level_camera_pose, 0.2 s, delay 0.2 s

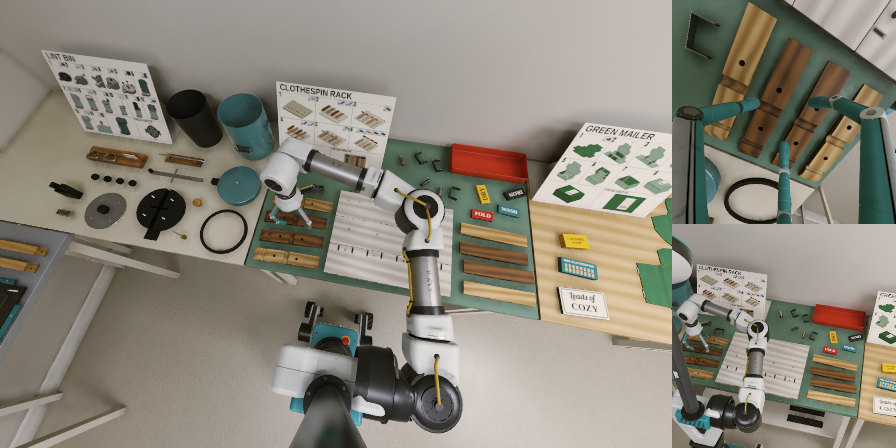R -142 831 340, 0 100 -1, -20 -1 -98, 76, tips 0 -44 200, 39 22 200, -38 23 199. Base. Camera 1722, 0 93 36, 100 0 0
R464708335500600499480499402076t500500500i500500500m500500500 B500500500

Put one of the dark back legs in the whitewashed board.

R458712338500600500487500401076
